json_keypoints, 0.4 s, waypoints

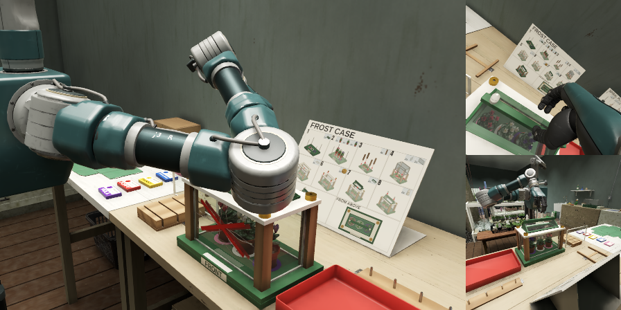R 464 -170 313, 0 0 -100, 100 -1 0, 31, tips 16 25 123, 23 70 125, 6 71 125, -10 40 64, -21 39 58. Base. Camera -129 -849 565, 60 74 -30, 78 -63 1
{"arm": {"points": [463.5, -170.0, 433.1, 438.7, -169.7, 313.0, 489.4, -170.2, 313.2], "thumb": [15.8, 25.2, 123.4], "index": [23.0, 70.5, 125.0], "middle": [5.9, 71.3, 124.6], "ring": [-9.9, 40.4, 64.4], "little": [-21.0, 38.9, 58.1]}, "base": [0.0, 0.0, 0.000]}

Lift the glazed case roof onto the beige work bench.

{"arm": {"points": [463.0, -169.7, 434.2, 432.3, -169.4, 314.1, 494.9, -170.0, 314.3], "thumb": [15.2, 18.0, 124.3], "index": [23.4, 75.9, 125.3], "middle": [5.9, 74.7, 125.0], "ring": [-9.9, 40.6, 66.2], "little": [-21.4, 38.9, 59.9]}, "base": [0.1, 0.0, 0.000]}
